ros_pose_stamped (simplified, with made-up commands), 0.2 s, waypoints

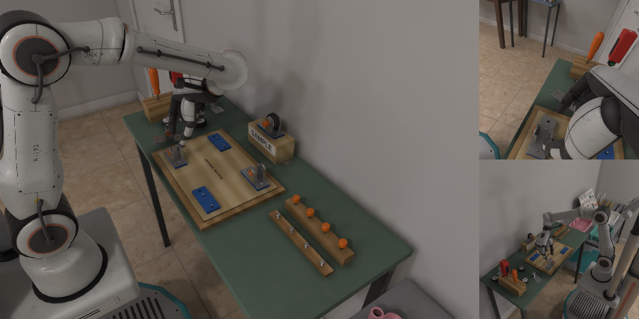R 444 190 108, -37 4 -93, 3 100 3, 32, tips 22 29 177, 22 104 178, 9 62 95, -14 58 86, -32 58 77. Base. Camera 185 -621 665, 39 68 -62, 85 -52 -3
pose: {position: {x: 0.4441, y: 0.1899, z: 0.1080}, orientation: {x: -0.012, y: -0.982, z: -0.016, w: 0.187}}
gripper: {position: 0.0324}
thumb: {thumb_x: 0.0219, thumb_y: 0.0294, thumb_z: 0.1765}
index: {index_x: 0.0217, index_y: 0.1037, index_z: 0.1783}
middle: {middle_x: 0.0095, middle_y: 0.0625, middle_z: 0.0955}
ring: {ring_x: -0.0142, ring_y: 0.0575, ring_z: 0.0857}
little: {little_x: -0.0316, little_y: 0.0580, little_z: 0.0771}
base: {forward: 0.0000, left: 0.0000, turn_left: 0.000}

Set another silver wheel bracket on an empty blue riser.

pose: {position: {x: 0.4500, y: 0.2154, z: 0.1151}, orientation: {x: -0.056, y: -0.981, z: -0.018, w: 0.185}}
gripper: {position: 0.0387}
thumb: {thumb_x: 0.0220, thumb_y: 0.0256, thumb_z: 0.1765}
index: {index_x: 0.0217, index_y: 0.1074, index_z: 0.1783}
middle: {middle_x: 0.0089, middle_y: 0.0627, middle_z: 0.1036}
ring: {ring_x: -0.0142, ring_y: 0.0575, ring_z: 0.0889}
little: {little_x: -0.0302, little_y: 0.0564, little_z: 0.0816}
base: {forward: -0.0001, left: 0.0000, turn_left: 0.000}
